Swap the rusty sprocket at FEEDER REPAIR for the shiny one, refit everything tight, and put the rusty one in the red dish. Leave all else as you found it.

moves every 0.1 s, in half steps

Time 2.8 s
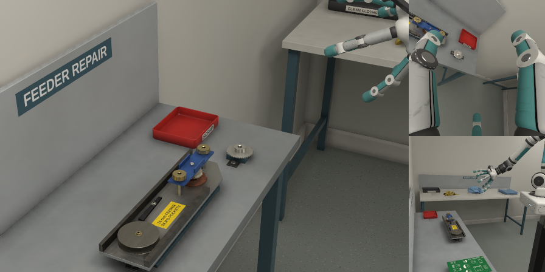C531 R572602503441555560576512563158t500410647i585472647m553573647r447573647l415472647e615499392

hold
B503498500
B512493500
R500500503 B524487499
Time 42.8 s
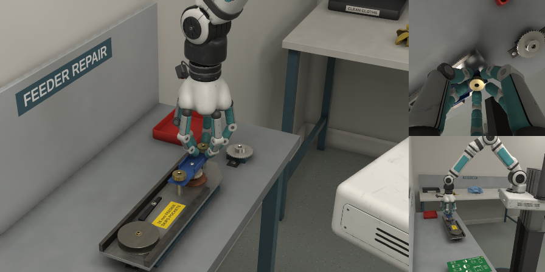C531 R504662516500600500590500457031t500477647i522493647m513519646r486519647l478493647e556522473

R504498498500498500500t500505500i495502500m498496500r504495500l505502500
R504498498500490500500t500505500i495502500m498496500r504495500
R503498500500482500500t500505500i494502500m497496500r504495500l505502500
R503500500500458500500t500500499i499500499m497496500r501499499l505502500
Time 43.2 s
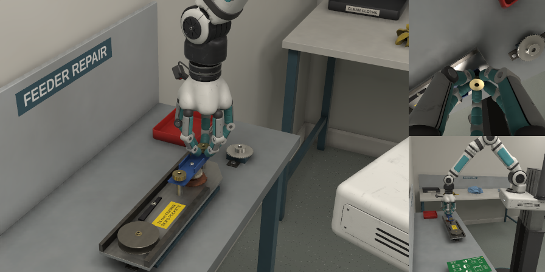C531 R504661516500600500594500467022t500481647i518495648m511516647r489515648l482494647e556522473

R503500500500424500500m498498500l501500500
R503500500500402500500t500505498i493501496m498496497r505493496l506502497
R503500500500398500500t500509497i488503495m495492495r508490495l510504494
R503498500500398500500t500511496i484504493m493489493r510488493l513506492
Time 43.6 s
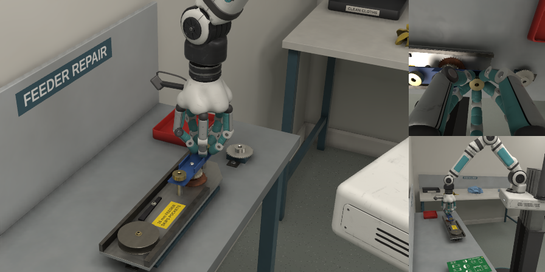C531 R504662516500600500593500537020t500482647i518496647m510515647r489514647l483494647e556522473

R503498500500396500500
R503498500500396500500r509488492
R503498500500398500500i485502492
R503498500500398500500
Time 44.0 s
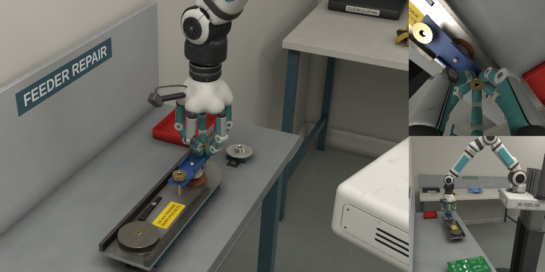C531 R504661516500600501540500591019t500482647i518496647m510515647r490514647l484494647e556522473

R503498500500398500500
R503498500499398499500
R503498500499396499500
R503498500500396500500
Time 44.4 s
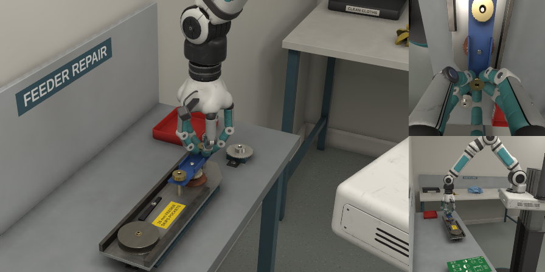C531 R504661516500600500465500594019t500482647i517496647m510515646r490514647l484494647e556522473

R503498500500398500500
R503498500500398500500
R503498500500398500500
R503498500500398500500
